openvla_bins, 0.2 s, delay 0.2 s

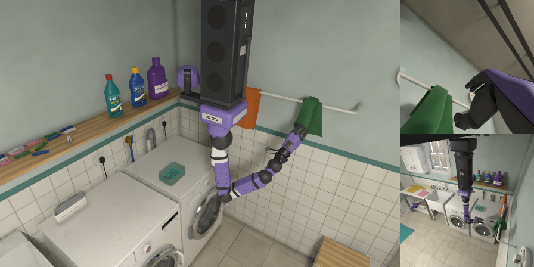R 534 -14 1329, 68 -47 56, 10 -70 -71, 60, tips 15 10 122, 21 85 123, 4 85 123, -12 86 120, -28 87 105. Base. Camera 2027, 0 -86 -51

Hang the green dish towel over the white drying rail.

128 128 128 128 128 128 166 128 128 128 128 128 128 128 128 128 128 128 128 128 128 128 128 128 128
